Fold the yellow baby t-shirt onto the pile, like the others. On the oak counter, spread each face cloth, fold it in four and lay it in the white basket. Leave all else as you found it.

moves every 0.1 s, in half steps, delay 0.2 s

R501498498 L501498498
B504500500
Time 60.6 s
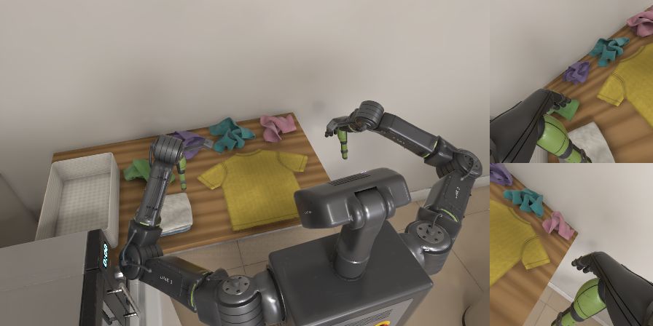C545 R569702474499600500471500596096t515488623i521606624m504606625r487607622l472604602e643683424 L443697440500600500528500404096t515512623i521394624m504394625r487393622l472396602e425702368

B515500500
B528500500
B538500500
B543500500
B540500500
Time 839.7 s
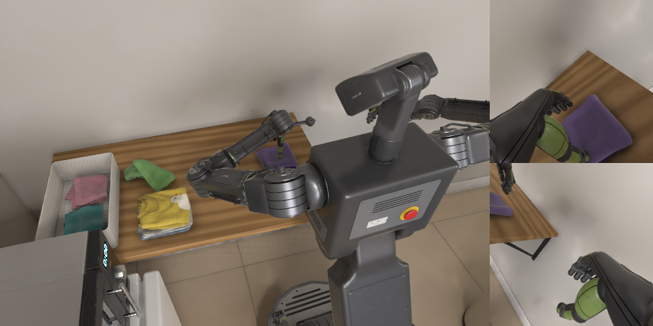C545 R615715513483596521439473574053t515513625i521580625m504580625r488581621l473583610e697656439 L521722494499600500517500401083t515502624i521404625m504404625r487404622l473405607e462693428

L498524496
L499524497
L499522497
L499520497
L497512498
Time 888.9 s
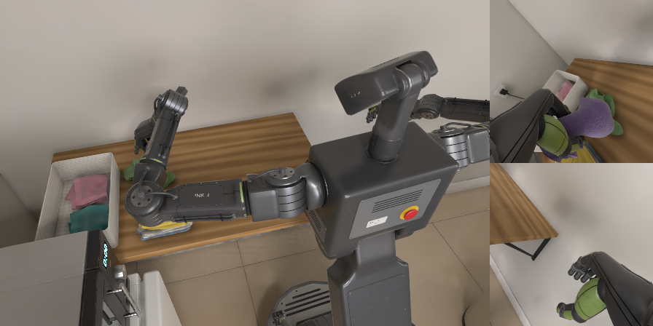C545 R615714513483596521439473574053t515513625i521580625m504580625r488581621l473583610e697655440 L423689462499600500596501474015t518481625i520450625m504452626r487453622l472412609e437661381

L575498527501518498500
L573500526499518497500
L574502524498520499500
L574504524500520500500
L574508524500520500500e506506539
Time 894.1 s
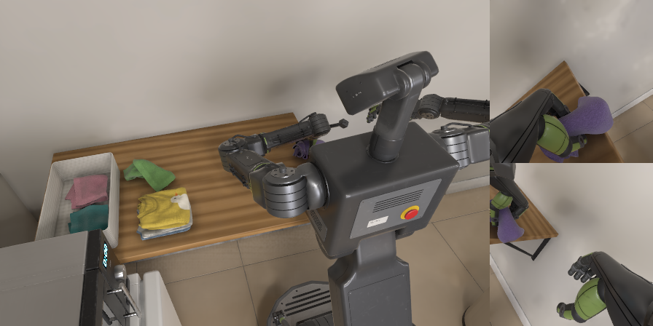C545 R615714513483596521439473574053t515513625i521580625m504580625r488581621l473583610e697655439 L551734503499600499522500402014t521480625i520450625m504453625r488453622l472412609e485689448

hold
Lt496478495i500510496m500504498r500499500
Lt495490499i502496501m499490502r499490503l501497499
Lt494512502i502467504m499463504r497464505l501494498
Lt495526499i501454501m500448500r499451501l500490496
Lt497527498i499454497r500458497
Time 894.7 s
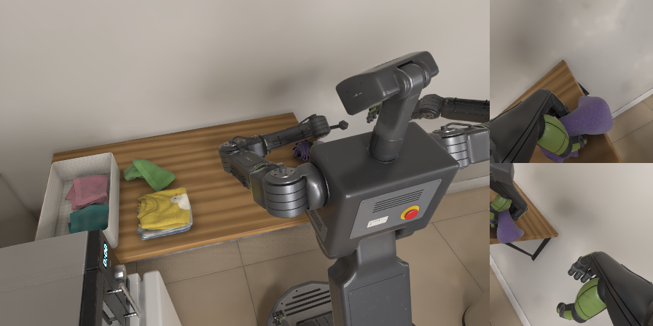C545 R615714513483596521439473574053t515513625i521580625m504580625r488581621l473583610e697655439 L551735503499600500522500402016t520481625i520449626m504451626r487450622l472411609e485689448

Lt499520497i499471495r500478496l501495498
Lt500507498i500487496m501492498r502490497l500495497
Li500497499
Lr501498499
hold
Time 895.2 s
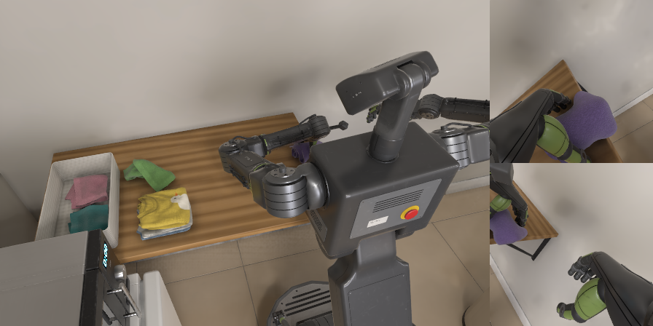C545 R615714513483596521439473574053t515513625i521580625m504580625r488581621l473583610e697655439 L551735503499600500521500402096t515510623i521396625m504399626r486398623l473401605e485689448

hold
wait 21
L499500497
hold
hold
hold
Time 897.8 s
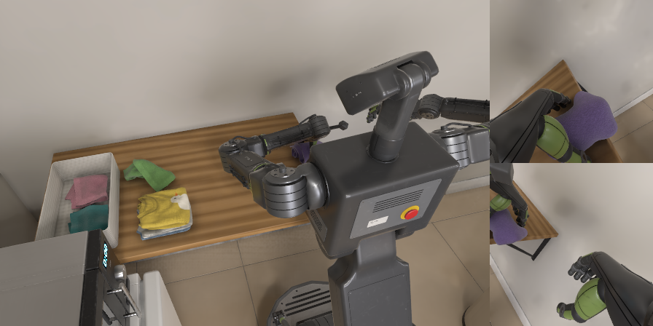C545 R615714513483596521439473574053t515513625i521580625m504580625r488581621l473583610e697655439 L551735503499600500521500402096t515510623i521396625m504397625r487396622l472400605e485689448

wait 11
L497498498
L495500497
hold
hold
hold
L499472497t500492501i500507501m500505500r500505500l500504502e498482508
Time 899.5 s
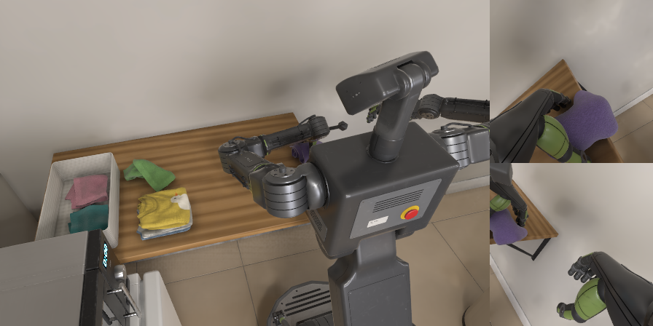C545 R615714513483596521439473574053t515513625i521580625m504580625r488581621l473583610e697655439 L550735503499600500521500402096t515510623i521396625m504397625r487396622l472399604e484690448

L499448497500504500500e495470511
L500442500500506500500i500505500m500505500r500505500e495470511
L500448500500506500500t500497501i500499500m500501500r500506500l500502501
L501458498500508500500t500492501i500502500m500502500r500506500l500502501
L501468498498512499500t499500500i500501500m500502500r500501500l500498499
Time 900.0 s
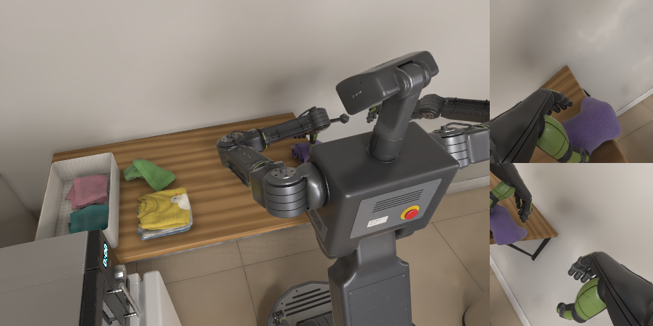C545 R615714513483596521439473574053t515513625i521580625m504580625r488581621l473583610e697655439 L551726503499600500519500402085t515502624i521403626m504402625r487402622l472404607e483685449

L501474498496518500500l500498499
L501480498494524501500t500504499
L503484499492526502500
L503484499492528502500
L503484499492528502500
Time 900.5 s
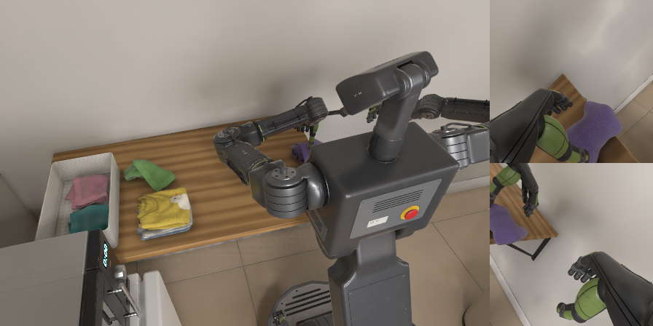C545 R615714513483596521439473574053t515513625i521580625m504580625r488581621l473583610e697655439 L551719503498600496502496400083t515502624i521404626m504404625r487404622l473405607e481680450

L503486499493526500500
L506486499493526500500
L506488499492528502500
L508490498492528502500e501482506
L506492499493526500500
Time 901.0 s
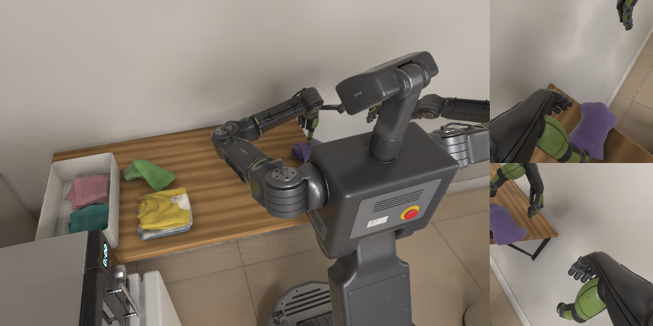C545 R615714513483596521439473574053t515513625i521580625m504580625r488581621l473583610e697655439 L553715503495599489476488404083t515502624i521404626m504404625r487404622l473405607e480677451

L506494499493526500500
L506494499493528500500
L507496497492528502500
L508496498492526505500
L510498499493526507500
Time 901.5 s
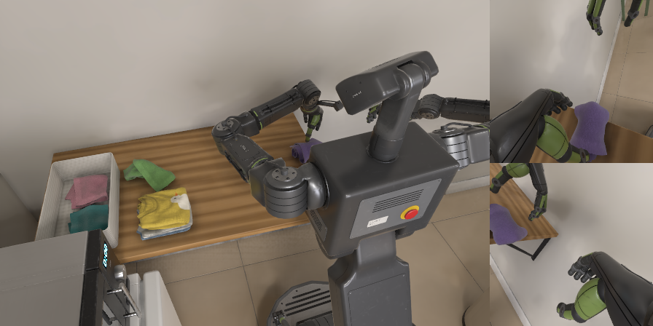C545 R615714513483596521439473574053t515513625i521580625m504580625r488581621l473583610e697655439 L554714503490598484455481413083t515502624i521404626m504404625r487404622l473405607e481673452

L509500501492526509500
L510502499492524509500
L508502498494524510500
L510502499494526510500
L510502499492526509500
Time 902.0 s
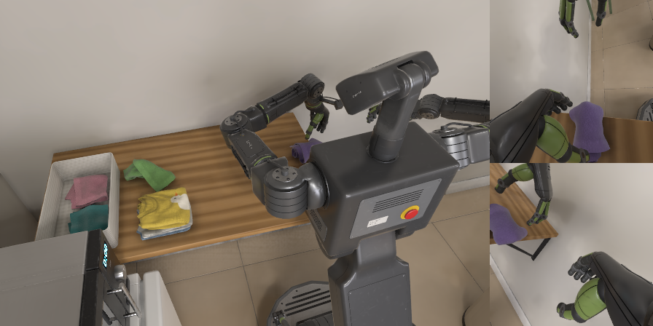C545 R615714513483596521439473574053t515513625i521580625m504580625r488581621l473583610e697655439 L557714503477595480435470430083t515502624i521404626m504404625r487404622l473405607e487671455

L510504499492524509500
L513506498494524510500
L513508498494526510500
L513510498492526509500e538482511
L513510498492526509500e538472511
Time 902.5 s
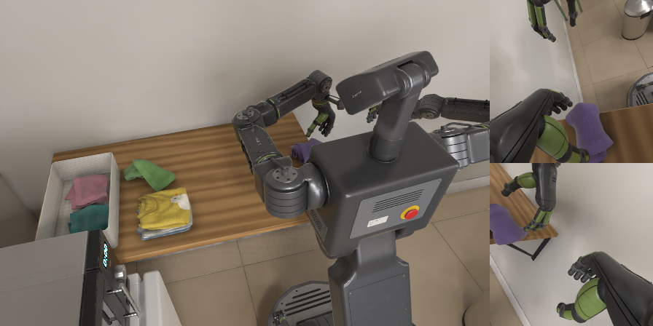C545 R615714513483596521439473574053t515513625i521580625m504580625r488581621l473583610e697655439 L560716504465591480425460448083t515502624i521404626m504404625r487404622l473405607e496669458

L513510498494524510500
L513512498494524510500
L513512498493524507500
L508508498495516504500
hold
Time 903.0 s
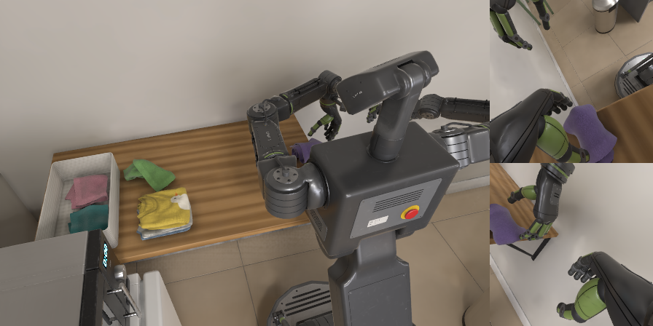C545 R615714513483596521439473574053t515513625i521580625m504580625r488581621l473583610e697655439 L563719505450585485419448473083t515502624i521404626m504404625r487404622l473405607e506665461

hold
hold
L504510498500502504500
L509522496499504509500
L510528495498504511500
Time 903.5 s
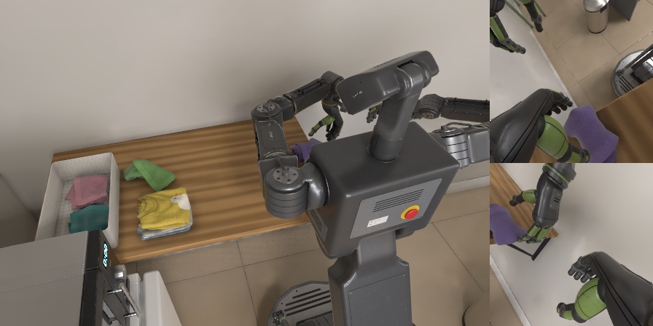C545 R615714513483596521439473574053t515513625i521580625m504580625r488581621l473583610e697655439 L564720505448584486419446478083t515502624i521404626m504404625r487404622l473405607e510666461

L507526497498504511500
L502526497498506511500
L500526496498506511500
L499526494498504508500
L496526495
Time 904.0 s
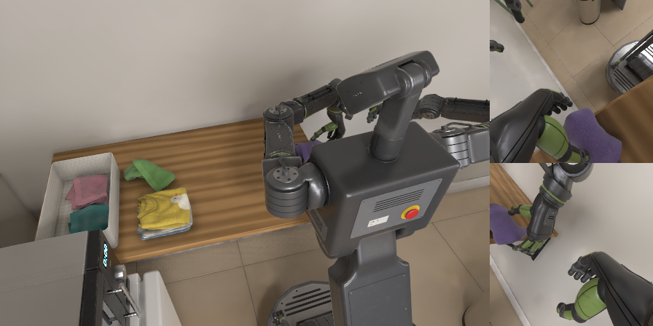C545 R616714513483596521439473575053t515513625i521580625m504580625r488581621l473583610e697655439 L566728505439578486424438483083t515502624i521404626m504404625r487404622l473405607e518668461

L491526495
L485524493
L482516491
L480510490
L477504491
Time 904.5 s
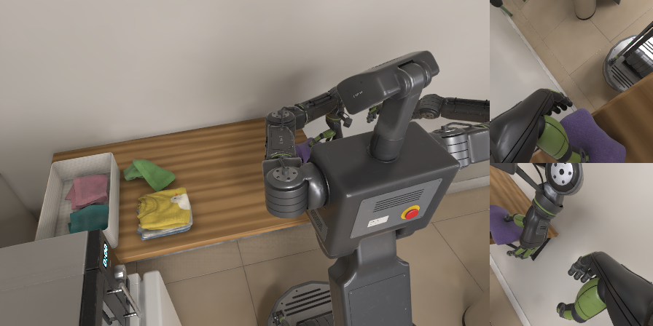C545 R615714513483596521439473574053t515513625i521580625m504580625r488581621l473583610e697655440 L564736504437577487425436485083t515502624i521404626m504404625r487404622l473405607e519672461

L475500492e478496501
L470500491e474494500
L469498490
L479498492t500500501
hold
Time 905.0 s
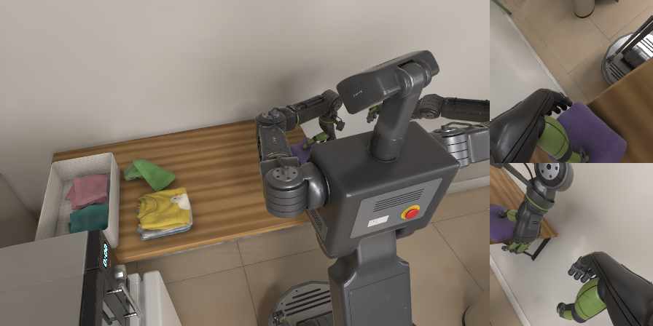C545 R615714513483596521439473574053t515513625i521580625m504580625r488581621l473583610e697655440 L557737502437577487425436484083t515502624i521404626m504404625r487404622l473405607e512673460

hold
hold
L499490497
L497484498t500500499
L495480497
